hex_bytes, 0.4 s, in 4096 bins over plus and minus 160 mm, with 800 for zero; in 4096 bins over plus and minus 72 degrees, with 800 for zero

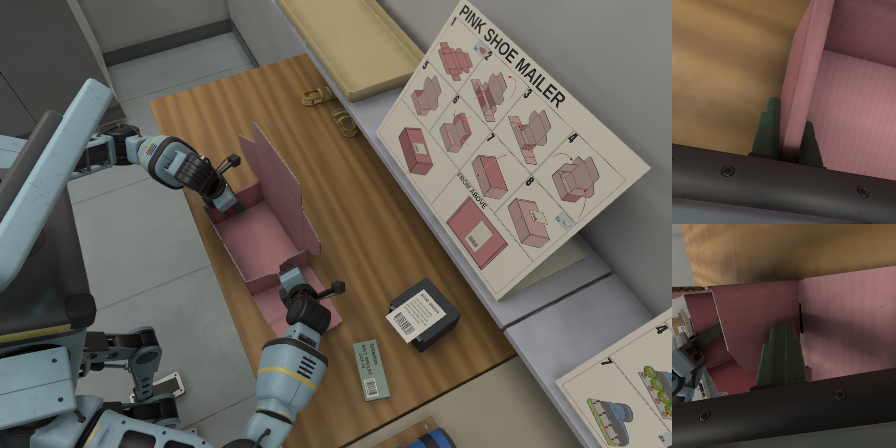R -106 1045 544, -23 57 79, 42 79 -45, 0. L -262 1057 753, 34 92 21, 53 0 -85, 9. Base. Camera 1905, 0 84 55, 100 0 0

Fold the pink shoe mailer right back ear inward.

976700A4F8297FD803FBD800800800800800800EFD800800800
